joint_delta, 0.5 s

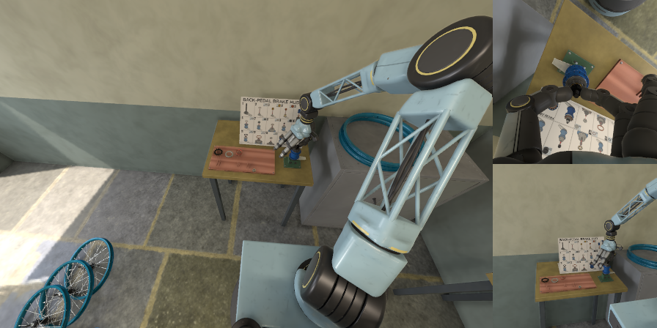R joints 29 42 37 105 -35 45 -91, 713 -15 137, 0 0 -100, -46 89 0, 12, tips 0 -16 158, 30 119 161, 0 19 160, -30 119 162. Torso joints 554. Camera 14 209 867, 61 5 -79, 8 -100 0

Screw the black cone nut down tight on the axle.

R435474408498587473855488t500503498i500487509m500496498r500495503
